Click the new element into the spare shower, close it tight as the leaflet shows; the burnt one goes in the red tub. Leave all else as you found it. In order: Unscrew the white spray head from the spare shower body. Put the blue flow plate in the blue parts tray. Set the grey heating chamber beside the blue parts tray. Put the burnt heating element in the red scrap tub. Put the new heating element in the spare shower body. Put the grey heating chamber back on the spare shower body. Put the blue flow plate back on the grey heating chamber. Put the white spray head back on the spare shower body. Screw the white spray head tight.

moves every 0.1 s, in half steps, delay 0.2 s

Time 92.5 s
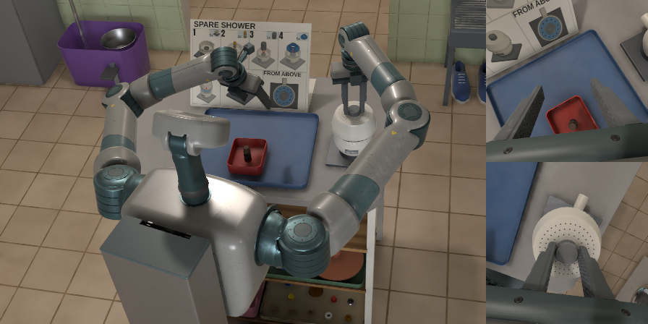C543 R550836651501600501600499505037e572780569 L478831667526588540584500446078e382802642

L502498496
R500496496 L502498494
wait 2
R501496498499500502500
hold
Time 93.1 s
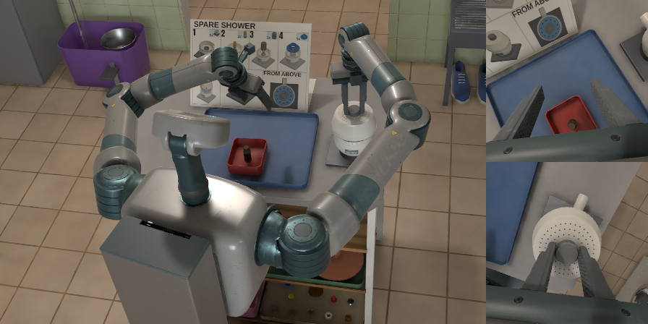C543 R551836651501600501600499505037e572780569 L479831666526588540584500446078e382802643

hold
R499504497
R500510496500502500500
R500514496
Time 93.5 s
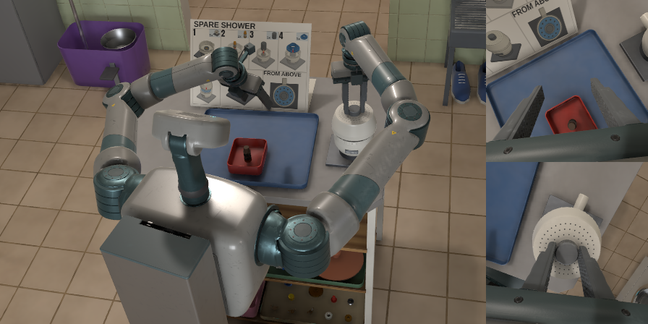C543 R551836651500600500600500505037e572780569 L479831666526588540584500446078e382802643

R499514497
R499512497
R499510497
R499506497
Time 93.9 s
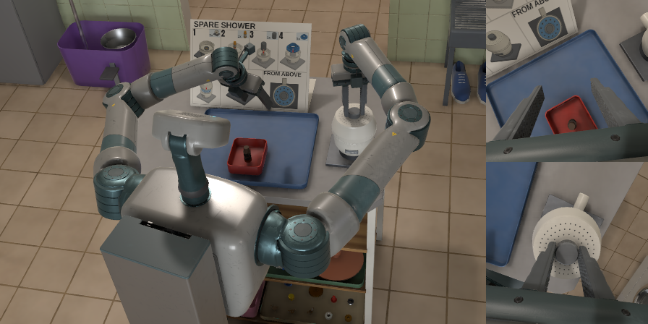C543 R551838651500600500600500504037e572781569 L479831666526588540584500446078e382802643

hold
hold
R500500496500522500500 L501498498
R500500496500548500500
R500500496500584500500
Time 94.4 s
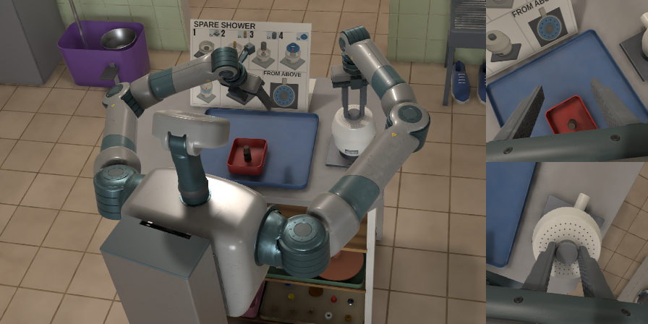C543 R550839651500600500600500504037e572782569 L479831666526588540584500446078e382802643

R500500496500612500500
R500500496500628500500
R499500497500634500500
R499500497500634500500
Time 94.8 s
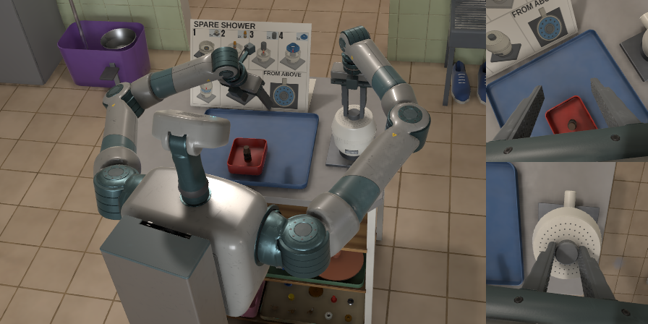C543 R551839651500600500592500461037e572782569 L479831666526588540584500446078e382802643

R499500497500636500500
R497500497500636500500
R497500497500636500500
R498500499500634500500
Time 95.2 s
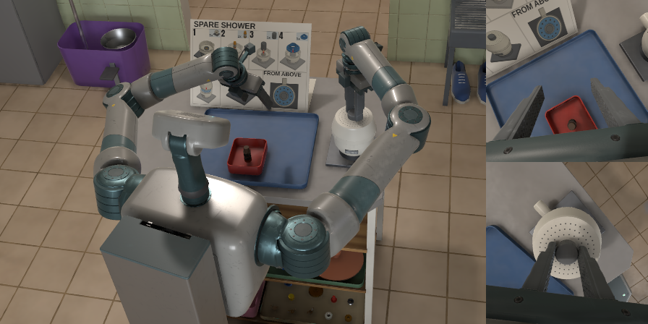C543 R551839651500600500534500406037e572782569 L479831666526588540584500446078e383802643

R498500499500634500500
R498500499500636500500
R498500499500636500500
R498500499500636500500
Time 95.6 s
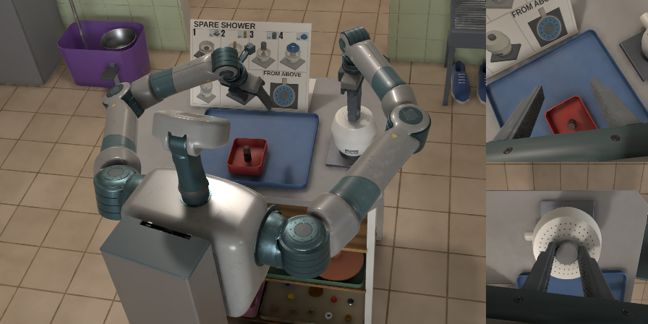C543 R551840651500600500453500412037e572783569 L479831666526588540584500446078e383802643

R497500501500636500500
R499500502500636500500
R499498502500634500500
R499498502502634501500
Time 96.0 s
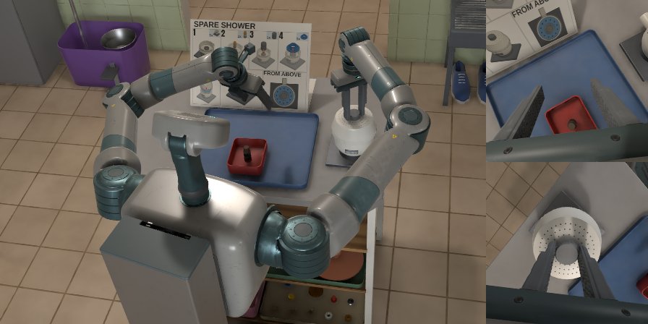C543 R551840650500600500403500475037e572783569 L479831666526588540584500446078e383802643

R499498502502636501500
R500498500502636501500
R502498501501636498500
R502498501501636498500e494500504
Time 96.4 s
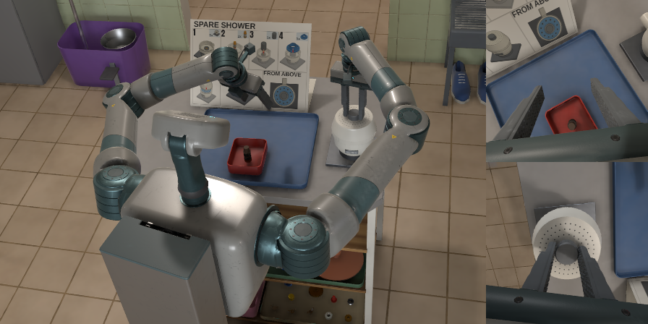C543 R550840650500600499416500555037e572784569 L479831666526588540584500446078e383802643

R502498501501636498500
R502498501501636498500
R503498499501636498500
R503498499501636498500
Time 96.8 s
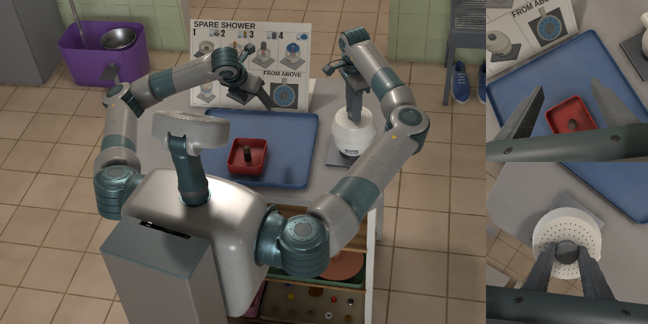C543 R550840651499600500485500599037e572784569 L479831666526588540584500446078e383802643

R503498499500628500500
R501498498500588500500
R501498498498544499500
R502498496498514499500
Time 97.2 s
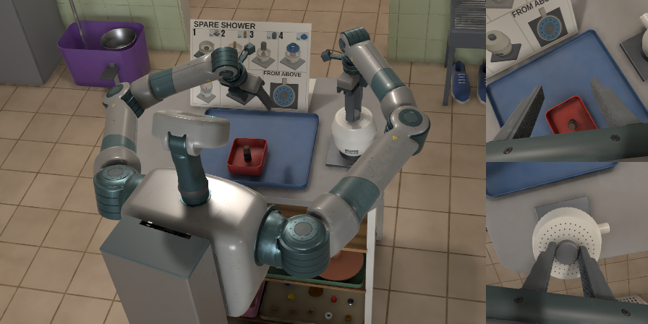C543 R550840651499600500562500578037e572785569 L479831666526588540584500446078e383802643

hold
hold
R502498496500484500510
R502498496500462500500
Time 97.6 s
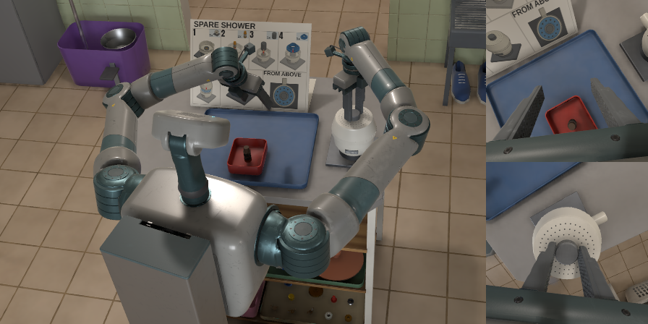C543 R550840651500600500576500565037e572785569 L479831666526588540584500446078e383802643

R501498498500428500500
R499498497500398500500
R499498497500378500500
R499498497500370500500
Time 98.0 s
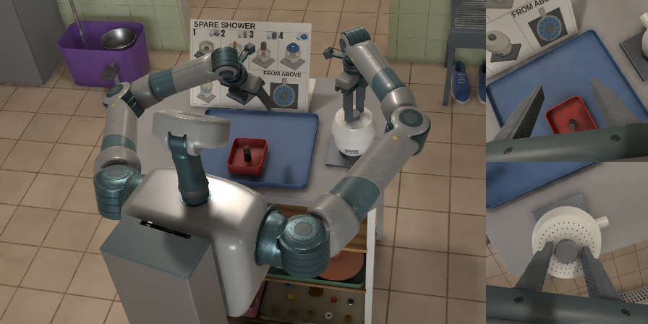C543 R551840651500600500562500579047e572785569 L479831666526588540584500446078e383802643

R499498497500370500500
R499498497500370500500
R499498497502370501500
R499498497502370501500
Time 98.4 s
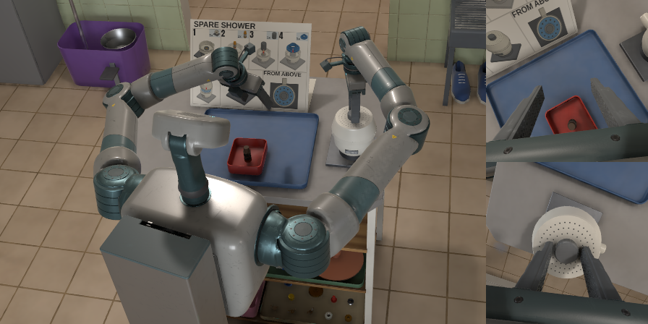C543 R551840651500600499490501599047e572784569 L479831666526588540584500446078e383802643

R500498496502370501500
R501498498500370500500
R501498498500368500500
R499496497500368500500
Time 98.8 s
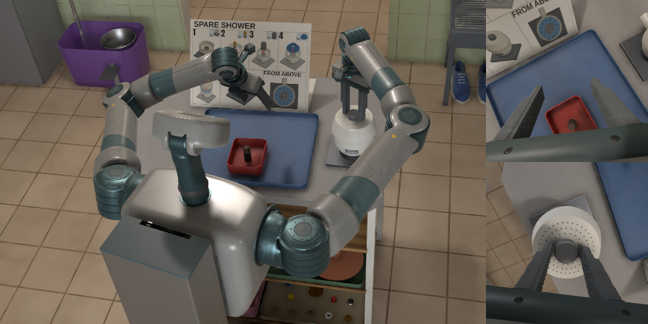C543 R550840651500600500422500562047e572784569 L479831666526588540584500446078e383802643

R499496497502370501500
R499496497502370501500
R501498498502370501500
R501498498500370500500
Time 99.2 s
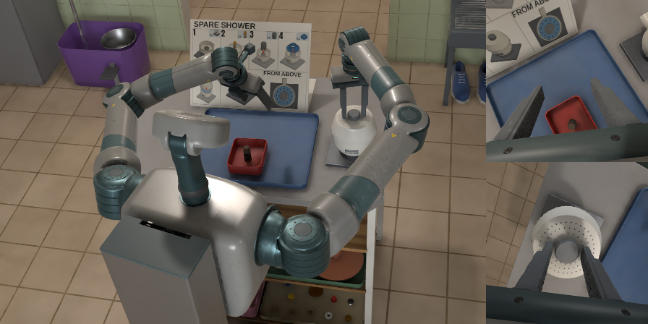C543 R550840651500600499401500486047e572783569 L479831666526588540584500446078e383802643

R501498498500370500500
R499498497500370500500
R499498497500368500500
R500498496500368500500
